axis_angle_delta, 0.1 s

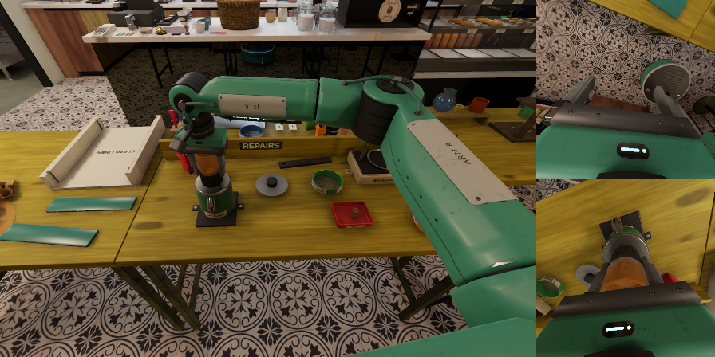R 611 62 159, -1 0 -100, 24 97 0, 57. L 379 570 274, 0 0 -100, 0 -100 0, 110. Base. Head -10 44. Camera 134 -11 573, 71 -13 -70, -17 -99 0

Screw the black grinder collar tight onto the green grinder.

right position: 0.1 0.0 -0.2; rotation: 0.02 0.00 -1.00 11.4; gripper: 5.1
left position: 0.0 0.0 0.0; rotation: 0.78 -0.63 -0.01 0.1
base: 0.0 0.0 0.0
head: 0.1 0.0
